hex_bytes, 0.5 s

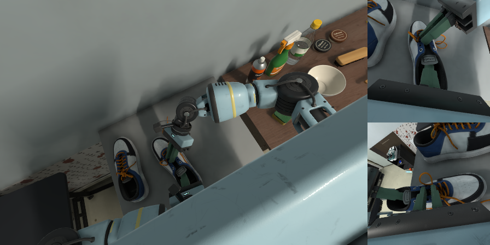R -124 651 95, -37 66 -65, -63 33 70, 13. L -73 654 26, -23 72 65, 94 -2 35, 0. Base. Camera 744, -11 94 33, 99 11 0

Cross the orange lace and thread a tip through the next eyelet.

7F4812804803808800FFF80B8017F2800800800FF2800800800
